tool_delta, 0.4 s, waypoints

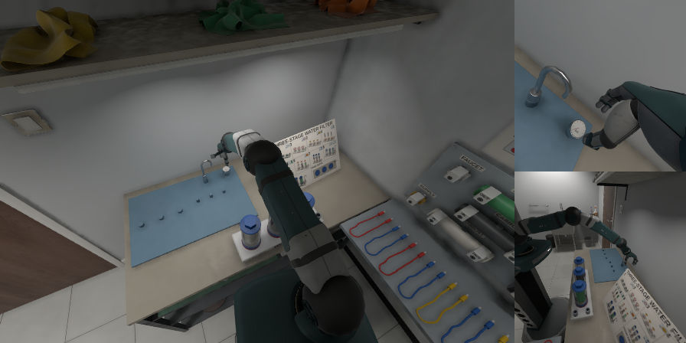R -173 760 747, 0 100 0, -41 0 91, 56, tips 15 11 124, 23 82 125, 6 82 126. Base. Head -10 49. Camera 893, 0 75 66, 100 0 0

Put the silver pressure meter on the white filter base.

R502499577500500500501t500500500i500500500m500500500 B500500500
